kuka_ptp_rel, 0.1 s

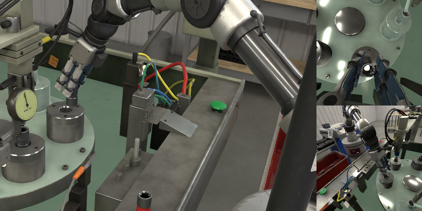R joints -17 53 62 16 42 145, 706 252 136, 33 29 -90, 66 -75 0, 30. Torso joints 194. Camera -379 555 670, 78 -42 -46, -42 -90 11

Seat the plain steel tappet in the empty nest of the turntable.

PTP_REL {A1 -0.16, A2 0.83, A3 -0.98, A4 -0.15, A5 0.12, A6 0.28}
GRIP(0.4)
